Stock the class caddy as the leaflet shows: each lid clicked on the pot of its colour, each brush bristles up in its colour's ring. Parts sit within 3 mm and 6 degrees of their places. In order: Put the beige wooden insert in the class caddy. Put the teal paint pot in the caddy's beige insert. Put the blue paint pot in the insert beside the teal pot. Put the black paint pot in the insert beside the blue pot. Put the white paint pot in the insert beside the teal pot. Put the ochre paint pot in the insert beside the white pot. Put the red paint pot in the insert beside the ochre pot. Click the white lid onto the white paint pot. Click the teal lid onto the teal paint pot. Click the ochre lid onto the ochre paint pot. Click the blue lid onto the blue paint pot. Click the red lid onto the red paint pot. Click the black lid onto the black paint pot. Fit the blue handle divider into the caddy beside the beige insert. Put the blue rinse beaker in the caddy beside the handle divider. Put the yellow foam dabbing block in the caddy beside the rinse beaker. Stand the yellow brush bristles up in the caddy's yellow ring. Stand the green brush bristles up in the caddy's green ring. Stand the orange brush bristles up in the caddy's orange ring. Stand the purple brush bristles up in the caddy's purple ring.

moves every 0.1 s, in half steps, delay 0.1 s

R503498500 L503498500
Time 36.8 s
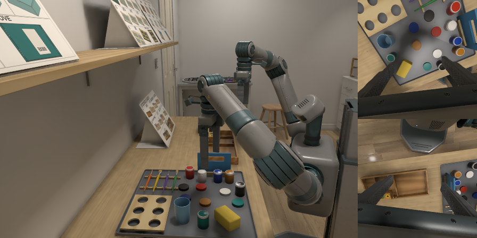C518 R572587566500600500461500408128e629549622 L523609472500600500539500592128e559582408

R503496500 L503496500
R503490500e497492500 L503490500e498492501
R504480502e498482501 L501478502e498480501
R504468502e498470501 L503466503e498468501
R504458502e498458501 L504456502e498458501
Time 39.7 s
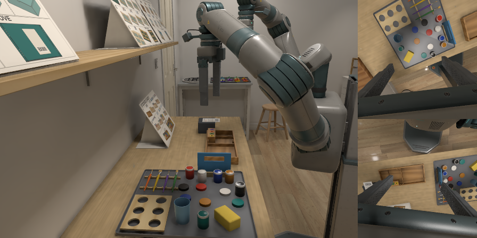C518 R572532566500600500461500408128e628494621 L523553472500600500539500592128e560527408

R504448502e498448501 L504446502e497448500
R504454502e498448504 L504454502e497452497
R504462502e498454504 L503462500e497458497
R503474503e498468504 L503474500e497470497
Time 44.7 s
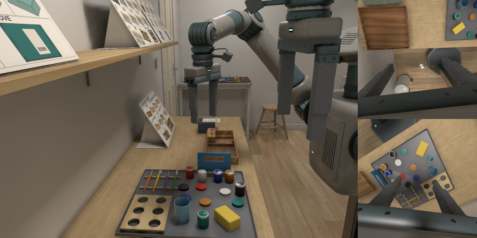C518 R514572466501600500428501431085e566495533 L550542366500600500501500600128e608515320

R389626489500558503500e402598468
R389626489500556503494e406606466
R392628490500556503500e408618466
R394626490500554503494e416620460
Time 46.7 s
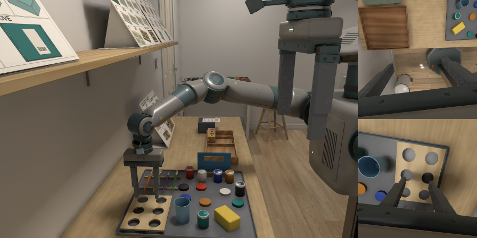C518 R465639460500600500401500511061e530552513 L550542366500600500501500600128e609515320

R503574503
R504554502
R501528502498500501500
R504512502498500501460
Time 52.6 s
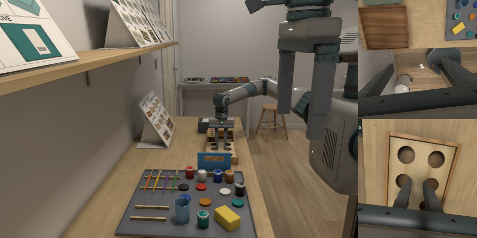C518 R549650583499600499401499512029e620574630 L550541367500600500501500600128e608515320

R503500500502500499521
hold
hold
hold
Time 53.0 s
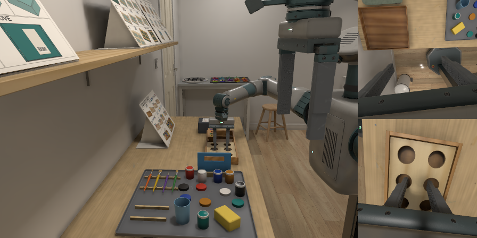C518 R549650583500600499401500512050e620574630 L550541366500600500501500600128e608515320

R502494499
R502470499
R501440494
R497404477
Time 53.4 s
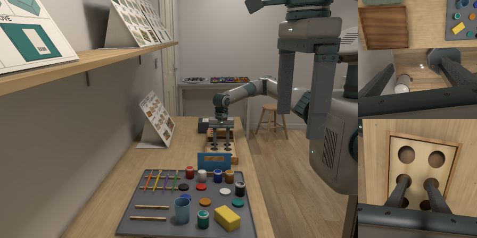C518 R549649583500600499401500512050e620574630 L550541366500600500501500600128e608515320

R491380453500498500500
R482380417500496500500
R472394386502494499500
R466422358502492499500
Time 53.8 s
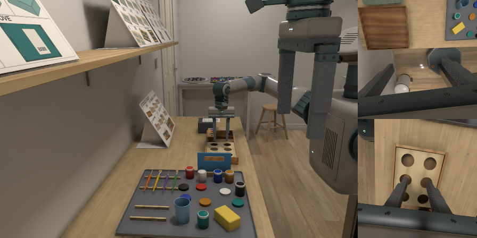C518 R547632577499600499401499511050e615568629 L550541367500600500501500600128e608515320

R461444344500492500500
R462468335500492500500
R461482331497492500500
R460492329497492500500e352430396
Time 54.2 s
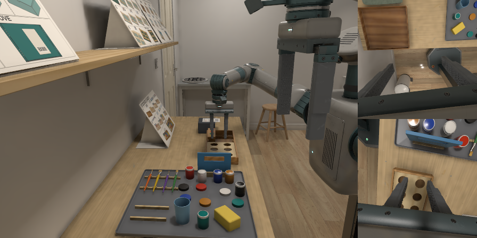C518 R541621553500600501400500507050e592553620 L550542366500600500501500600128e608515320

R459498331497492500500e356438382
R457498329498492501500e363446374
R459500328498490501503e370458364
R459500328498490501500e379466356
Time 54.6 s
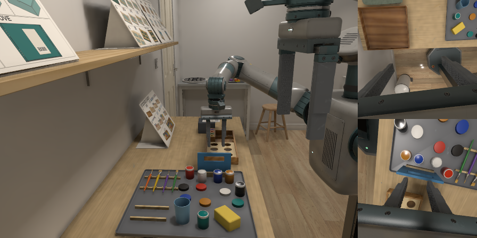C518 R534620525500600501400500502050e568542601 L550542366500600500501500600128e608515320

R459500331497492500500e392472350
R459500331497492500500
R457500332496492501500
R459502331497492503500
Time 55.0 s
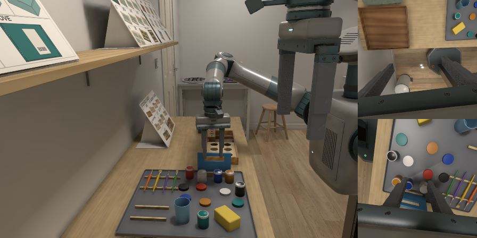C518 R527620497501600501400501497053e549536576 L550542366500600500501500600128e608515320

R458506333497492503500e435506342
R458514336498492501500e443512340
R460524342498492501500e451526344
R462540354497492503500e460538355
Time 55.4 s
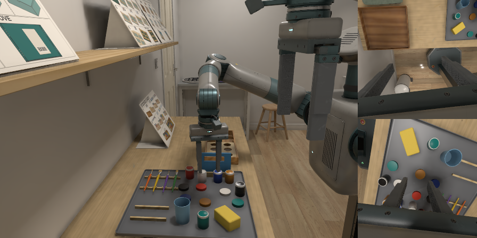C518 R520621469501600501400501493053e538536550 L550542366500600500501500600128e608515320

R466558371497494503500e467548370
R474566408
R483566444497496503500
R490546475
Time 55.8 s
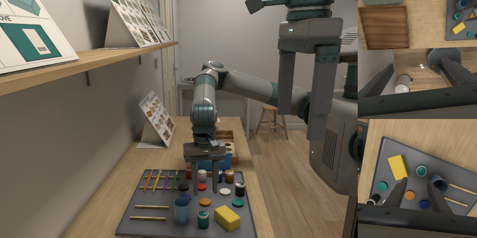C518 R515629446501600501401501489053e532543527 L550542366500600500501500600128e608515320

R494524492
hold
hold
R501500502
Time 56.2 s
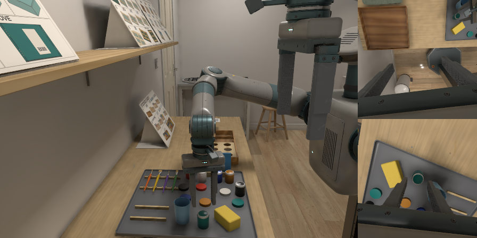C518 R514635443500600500401500488053e531547524 L550541366500600500501500600128e608514320

hold
hold
hold
R502498506
hold
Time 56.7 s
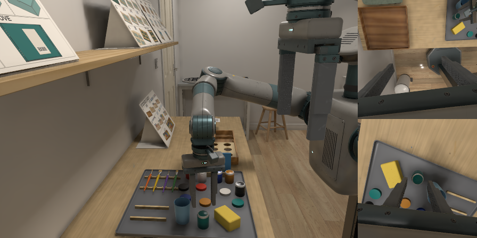C518 R514635443500600499401500488053e530547524 L550542366500600500501500600128e608515320

hold
hold
hold
R500518503
R498540504503502500500
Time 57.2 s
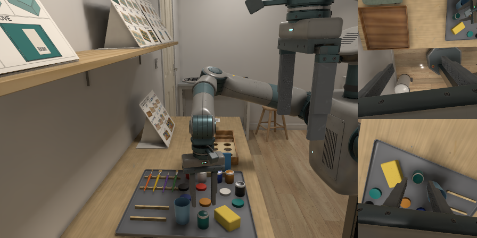C518 R514635443500600499401500488053e531547524 L550542366500600500501500600128e608515320

R498560504
R500564503
R501552502
R501536502
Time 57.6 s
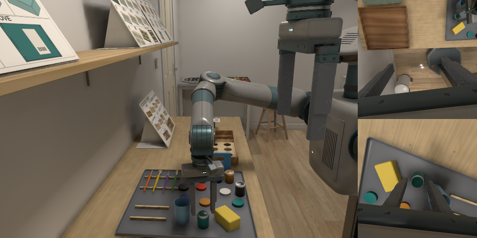C518 R513645443500600501401500489053e529552523 L550542366500600500501500600128e608515320

R503520503
R503508503498500501460
R501502502498500501460
R501498502500500500460
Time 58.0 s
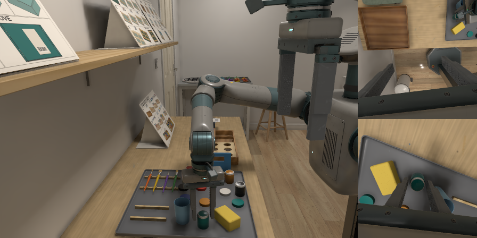C518 R513649443500600501401500489039e529555523 L550542366500600500501500600128e608515320

R501498502500500500490
R501494502500500500490
R501472502500500500490
R502442506
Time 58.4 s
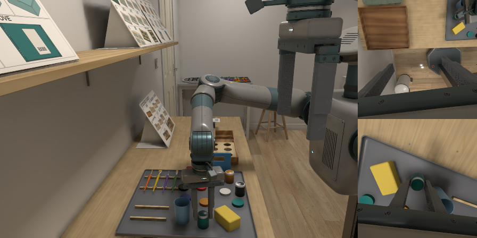C518 R513648443500600501401500489038e529555523 L550542366500600500501500600128e608515320

R505402516
R509376534500502500500e523426541
R516364561e530418566
R522370591500504500500e536422592
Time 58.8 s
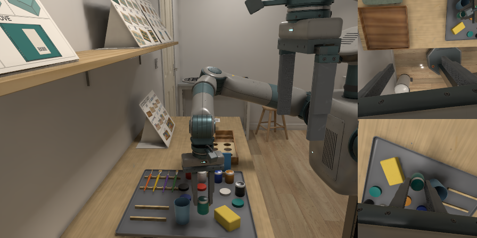C518 R514633446500600501401500489038e530547526 L550542366500600500501500600128e608515320

R527392620500506500500e540436617
R532416641500508500500e545452633
R536444656500510497500e551470646
R536464663500510497500e556486650
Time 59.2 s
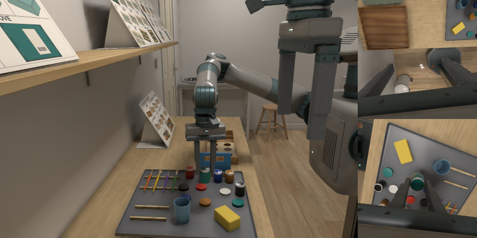C518 R517616466499600500400499493038e537535544 L550542366500600500501500600128e608515320

R537482668500510497500e563500652
R537490668502510499500e569508647
R539496669502510499500e578518648
R539498669502510499500e587524643
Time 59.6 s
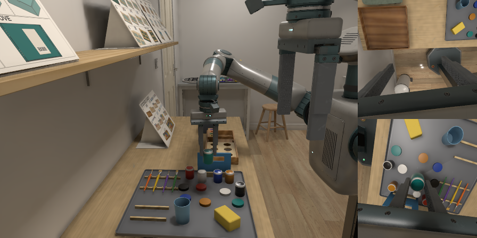C518 R523612493499600500400499498038e548533570 L550542366500600500501500600128e608515320

R537500670502508499500e597532640
R537502670502508499500e605538634
R539504669502510499500e612546626
R537506668502510499500e614554616
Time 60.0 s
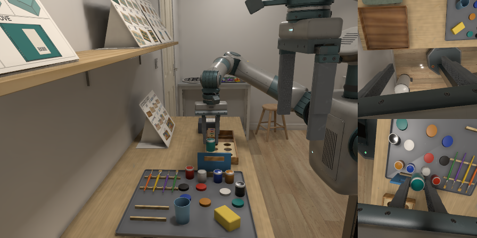C518 R528612521499600500400499503038e563537595 L550542366500600500501500600128e608515320

R538514665502510499500e618558605
R537526660502510499500
R535544652502508499500
R530562640503508500500
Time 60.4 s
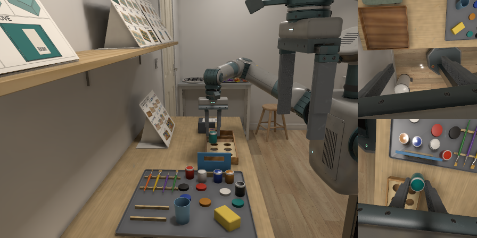C518 R534615547499600499400500509038e583547614 L550541366500600500501500600128e608515320

R526586615
R520604589503506500500
R514602556e538548521
R508586529502502499500
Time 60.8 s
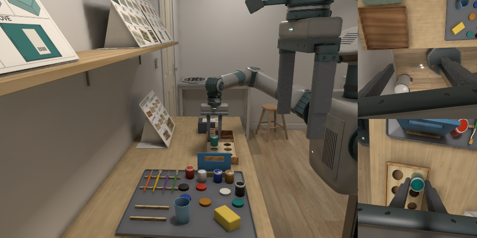C518 R538629566500600500401500512038e598560624 L550541367500600500501500600128e608515320

R504552512
hold
R503508500
hold
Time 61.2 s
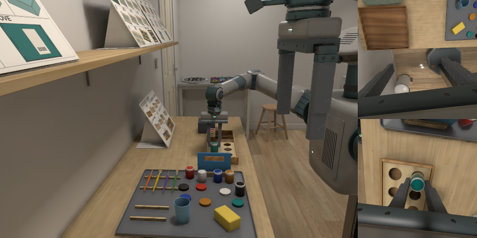C518 R538638568500600500401500513038e601564625 L550541366500600500501500600128e608515320

hold
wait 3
R502496496
hold
hold
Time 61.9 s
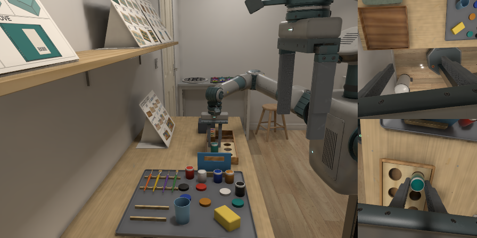C518 R538638568500600500401500513038e601564625 L550541366500600500501500600128e608515320

hold
hold
R501500502
R500502503
R500512503
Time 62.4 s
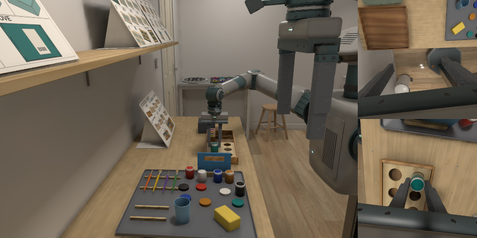C518 R538638568500600500401500513038e600564625 L550541366500600500501500600128e608515320

R500520500500498500500
R502528499
R502530499
R503532500
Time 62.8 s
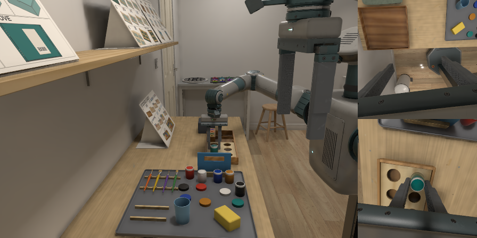C518 R538642568500600500401500512038e600565625 L550541366500600500501500600128e608515320

R503530500
R503522500498500501490
R501522502500500500490
R503520503500500500490
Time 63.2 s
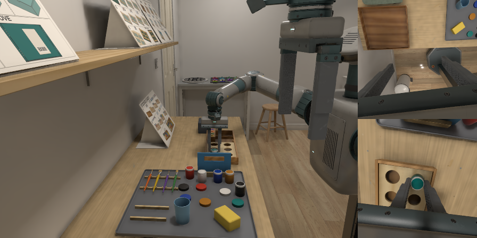C518 R538644568499600500401499512035e600566625 L550541366500600500501500600128e608515320

hold
hold
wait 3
R504508502
R504498499500500500512
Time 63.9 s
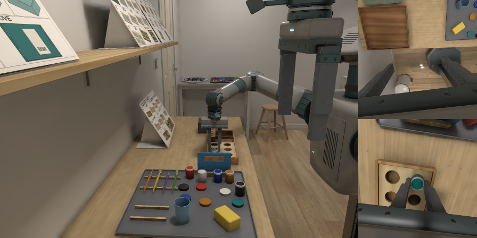C518 R538644567500600500401500512035e600566625 L550542366500600500501500600128e608515320

R504496499
hold
hold
R503490497500502500500
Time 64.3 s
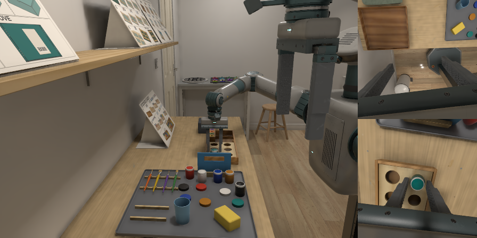C518 R538644568500600500401500512047e600567625 L549541367500600500501500600128e608515320

R502470496500504500500
R500446487500510500500e493472495
R499420460500532500500
R498408427500558500500
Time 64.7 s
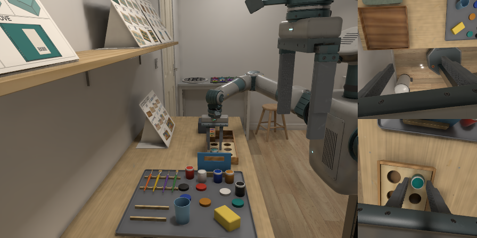C518 R538640567500600500401500514047e600565625 L550541366500600500501500600128e608515320

R497414400500580500500
R495430386500592500500
R496446380499598498500e410430439
R496456377499602498500e410424429
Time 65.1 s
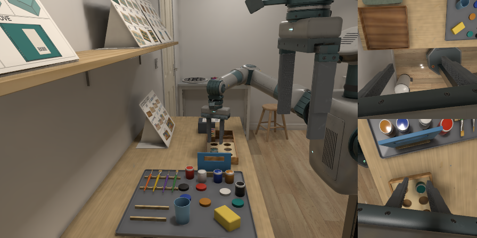C518 R537626553499600500414499551047e590555619 L550541366500600500501500600128e608515320

R496462377499602498500
R496468377500602500500
R496480377498602501500
R496498383498598501497e420444407
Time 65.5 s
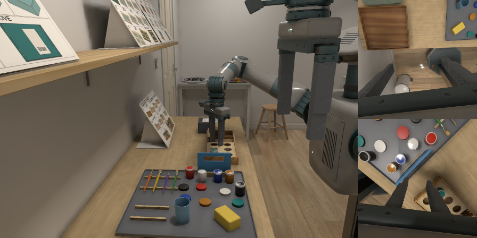C518 R536620533500600501456499590047e575543607 L550541366500600500501500600128e608515320

R498538409497576500500
R499576442497550500500
R501592473
R502584490498510501500
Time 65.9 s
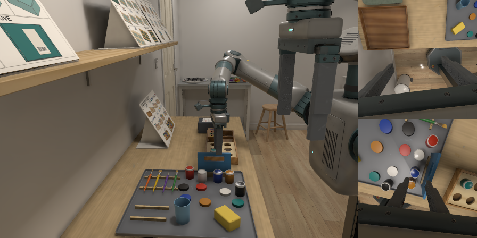C518 R535624516500600501501499600044e563537594 L550542366500600500501500600128e608515320

R502556499
hold
hold
hold
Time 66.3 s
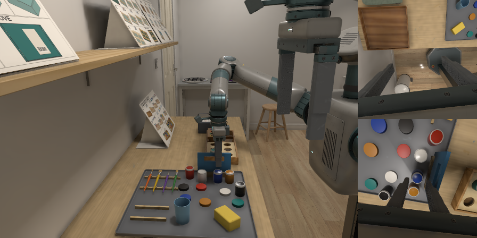C518 R535635515500600500505500600044e559542592 L550541366500600500501500600128e608515320

hold
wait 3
R503500503
hold
hold
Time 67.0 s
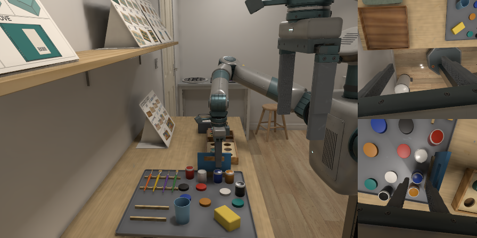C518 R535635515500600500505500600044e559543593 L550542366500600500501500600128e608515320

hold
hold
R503518500e492506493
R502540499e486516496
R502558499e481528495
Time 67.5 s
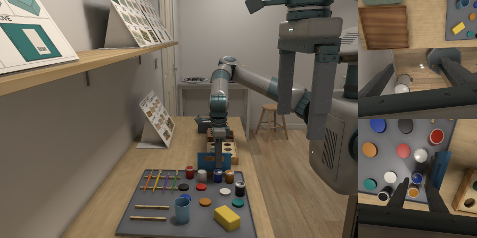C518 R535637515500600500505500600044e559543593 L550541366500600500501500600128e608515320

R500562500e479536494
R501552502500502500500e483532495
R501538502e487524497
R503520500e492514496
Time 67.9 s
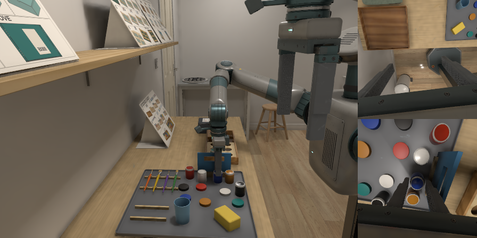C518 R535647515500600500506500600044e556548591 L550542366500600500501500600128e608515320

R503508500498500501460
R503502500500500500460
R501500502500500500460
R501500502500500500490
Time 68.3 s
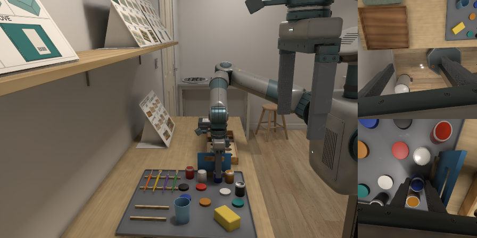C518 R535648515500600500506500600038e555549591 L550541366500600500501500600128e608515320

R501494502500500500490
R501470502500500500490
R501438502
R501392502e531442506
R503358503e543424509
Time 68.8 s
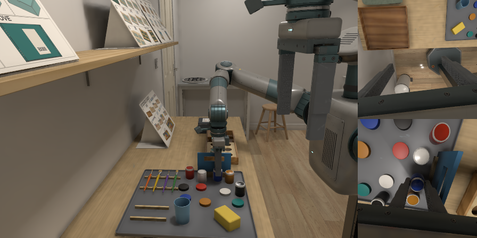C518 R535645515500600500506500600038e556548592 L550542366500600500501500600128e608515320

R503338513e555420515
R507340531e565434527
R509378578500502500500e585472560
R512426626500504500500e603514589
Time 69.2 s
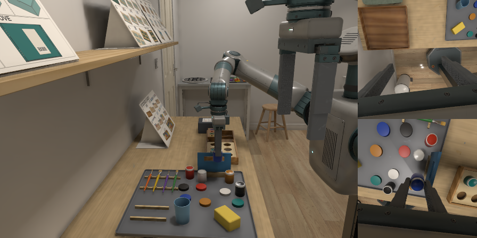C518 R535620517500600500506500600038e565535595 L550542366500600500501500600128e608515320

R514476661e615552608
R516506677502504499500e619574607
R516526680502506499500e619586597
R514538676e616590584
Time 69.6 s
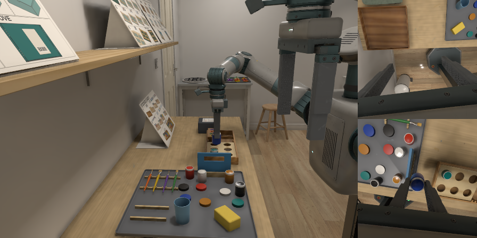C518 R537612539500600499508501600038e583541611 L550541366500600500501500600128e608515320

R514550671503506500500e609592569
R514562661e601590555
R513582644503504500500e588584542
R511596622
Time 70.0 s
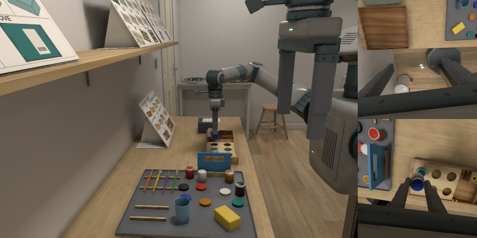C518 R539619568500600499511501599038e603556624 L550541366500600500501500600128e608515320

R509596585
R506586549503502500500
R504558520
hold
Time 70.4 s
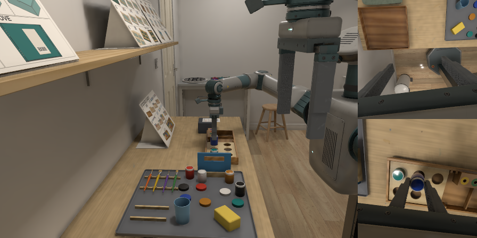C518 R540634584500600499512501599038e612567629 L550541367500600500501500600128e608515320

hold
hold
hold
hold
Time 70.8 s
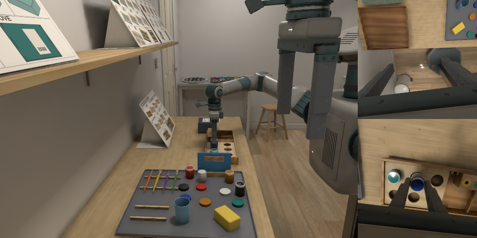C518 R540638585500600500513500599038e613568629 L550541366500600500501500600128e608515320

hold
hold
R500496497
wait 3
R505500496
R506504495
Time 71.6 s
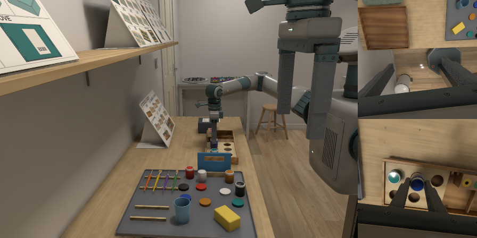C518 R540638584500600500513500599038e612568629 L550541366500600500501500600128e608515320

R506512498
R504520499
R503526497
R503530497
